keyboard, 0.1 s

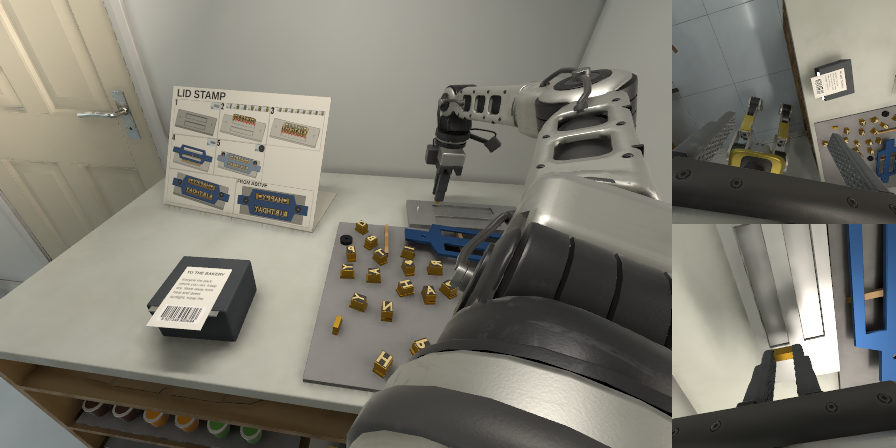R 246 355 630, -1 100 0, -13 0 -99, 21. L -271 2 155, 0 100 0, 58 0 82, 110. Base. Head -55 35. Camera 1278, 0 58 82, 100 0 0

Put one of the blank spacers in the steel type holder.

R> x8
